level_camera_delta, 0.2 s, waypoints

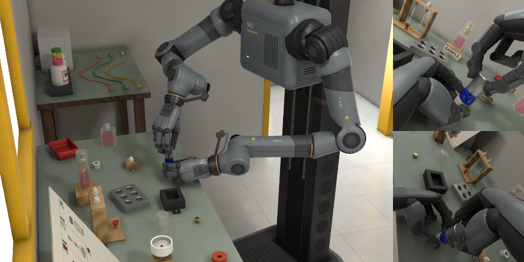R -95 790 1531, -1 100 2, -49 1 -87, 16, tips 17 30 123, 25 62 124, 6 63 124, -13 40 61. L -93 849 1524, -67 33 67, 71 1 71, 19, tips 16 -26 123, 25 -62 125, 6 -61 124, -14 -43 56. Base. Camera 884, -1 43 90, 100 1 0

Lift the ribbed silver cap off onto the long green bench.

R500502502500451499485t502518494i499491497m500490496r500500498 L500503500500500499485t507455478i498528487m500521489r500500500 B500500500
